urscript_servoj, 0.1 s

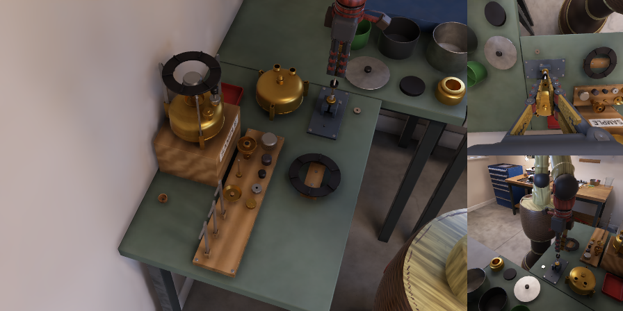R joints 23 15 29 86 0 50 -48, 578 -228 182, 0 0 -100, -43 90 0, 13. Torso joints 265. Camera 83 616 1162, 41 -40 -82, -71 -70 -2
servoj([0.3961, 0.2670, 0.4979, 1.4990, 0.0003, 0.8761, -0.8412])
rq_move(231)
set_torso([0.265])

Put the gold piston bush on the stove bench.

servoj([0.4005, 0.2571, 0.5016, 1.5100, 0.0004, 0.8713, -0.8457])
rq_move(243)
